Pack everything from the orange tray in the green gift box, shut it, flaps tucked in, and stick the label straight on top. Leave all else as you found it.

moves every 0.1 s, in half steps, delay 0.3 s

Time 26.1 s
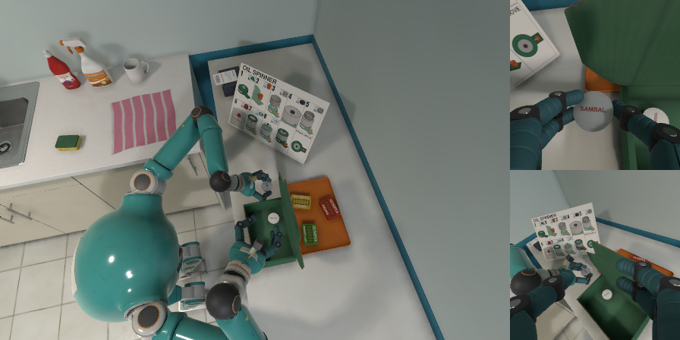C563 R497696307536546581584521451048t500467646i512532646m488532647e488735228 L502762360566571527523515404032t500525645i512480646m488474647e446727417

L516522452500486500500e525474433
L508516477e511490469
Le501496492
Lt500495499m500507498
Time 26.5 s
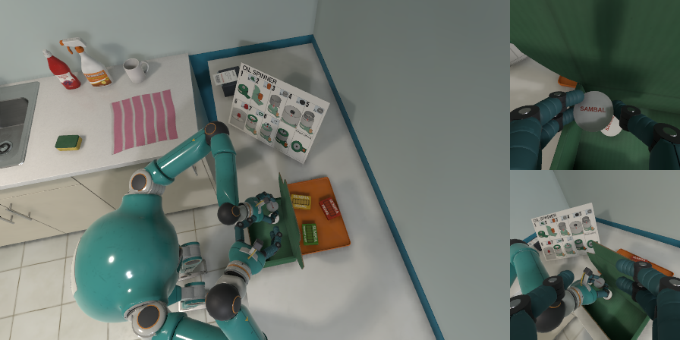C563 R497696307536546581584521451048t500467646i512532646m488532647e488735228 L506766344561570537538515409032t500525645i512480646m488474647e457718396

hold
L500504500
L502520498
L505540497
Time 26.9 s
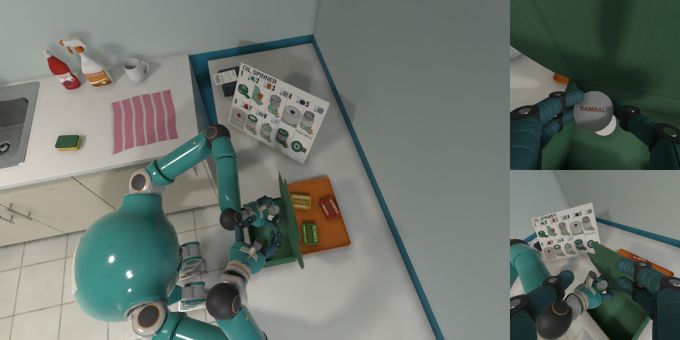C563 R497696307536546581584521451048t500467646i512532646m488532647e488735228 L506766343560571537538515409031t500525645i512480646m488474647e457718395

L505552497500502500500
L502556498
L500546500
L500532500
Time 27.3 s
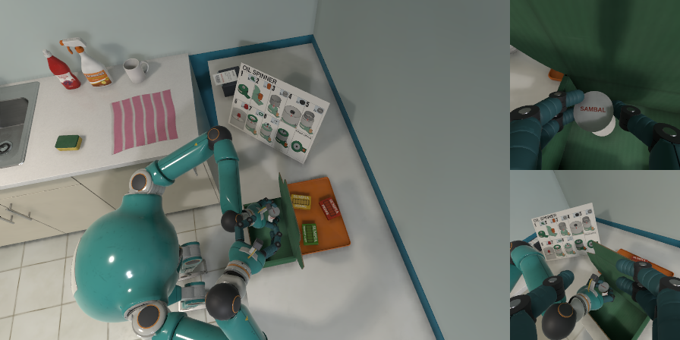C563 R497696307536546581584521451048t500467646i512532646m488532647e488735228 L507774343561571537538515409031t500525645i512480646m488474647e459722394

L500516500
hold
hold
hold
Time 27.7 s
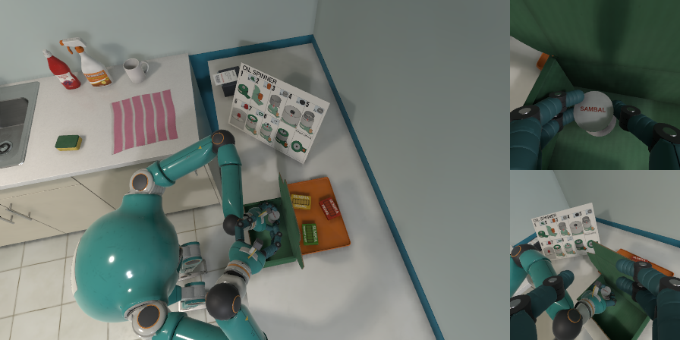C563 R497696307536546581584521451048t500467646i512532646m488532647e488735228 L507781343561571537538515409031t500525645i512480646m488474647e461726394

L500500500500500502500t500497499m500503499
Lt500501500m500501500
L500498500498500502500t500502500i500498500m500499500
Lt500503500i500497500m500497500
L502498500500498502500t500504500i500495500m500496500
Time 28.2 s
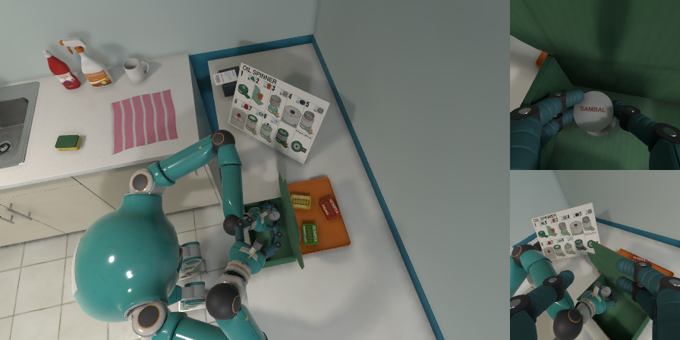C563 R497696307536546581584521451048t500467646i512532646m488532647e488735228 L507782343560571536537515409032t500526645i512480646m488474647e461726394

L500494500500500502500t500508500i500489500m500492500
L498472500500508498500t500515500i500481501m500485500
L496446499503516494500i500483501
L490420500503526494500m500489500
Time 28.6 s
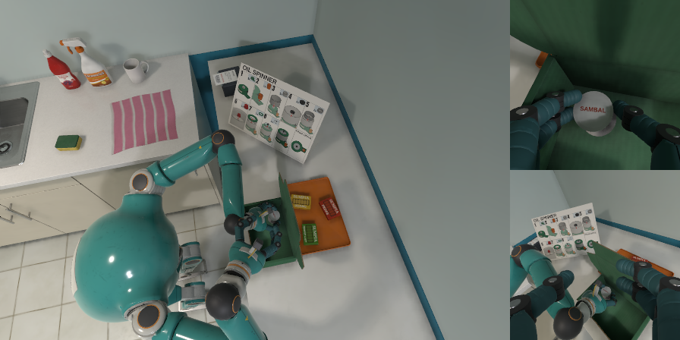C563 R497696307536546581584521451048t500467646i512532646m488532647e488735228 L507781343559572536537515408041t500531645i512475646m488470647e460726394

L482404501501534496500t500504500e454448545
L473402504500536498500i500497500m500499500e445448552
L468406509500536498500
L470410521501536496500i500499500
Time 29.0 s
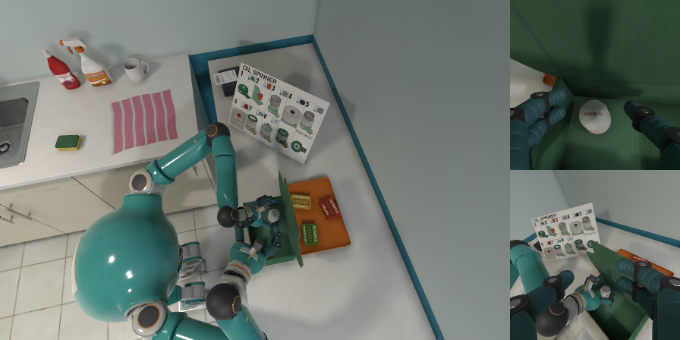C563 R497696307536546581584521451048t500467646i512532646m488532647e488735228 L505764342568569525520515403069t500543645i512459647m488456647e454717401

L476410535503538496500
L485410544502538498500
L494414550500534498500
L501428545500528498500
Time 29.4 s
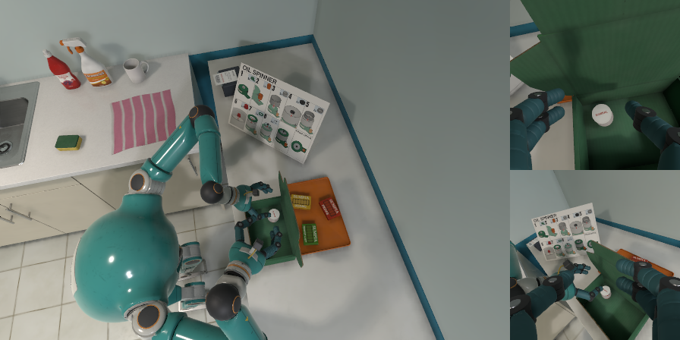C563 R497696307536546581584521451048t500467646i512532646m488532647e488736228 L499744347574568506493516402070t500544645i512457647m488457647e439711416

L504448535500520498500
L505472519
Le491494503
hold
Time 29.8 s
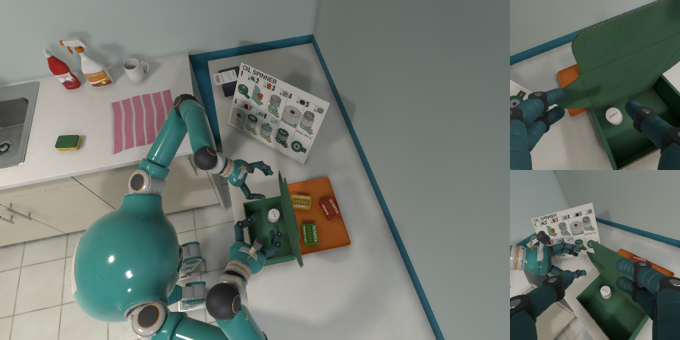C563 R497696307536546581584521451048t500467646i512532646m488532647e488736228 L498728355574566490472516405070t500544645i512457647m488457647e426713426

L500500500
hold
B503504500
B508511499
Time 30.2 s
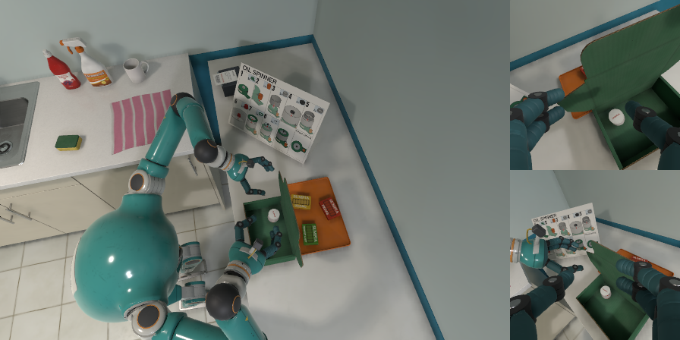C563 R497696307536546581584521451048t500467646i512532646m488532647e488735228 L498727356574566489472516405070t500544645i512457647m488457647e425712427

L502502502500502500500 B513518499
B517524499
L501502504500500500500 B521529499
B523531499
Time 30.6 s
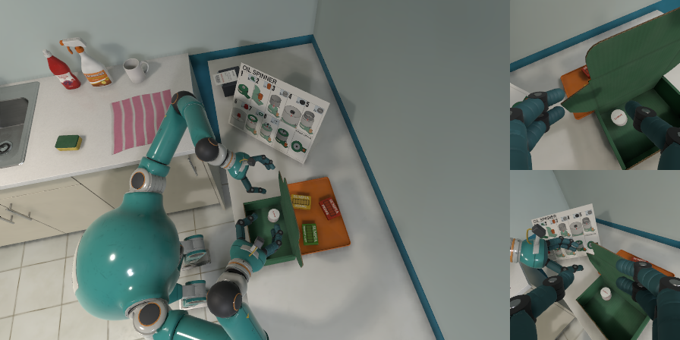C563 R499696311536546581584521451048t500467646i512532646m488532647e490735232 L500727360574566489471517406070t500544645i512457647m488457647e428712431

B523532499
B522531499
B520528499
B517523499
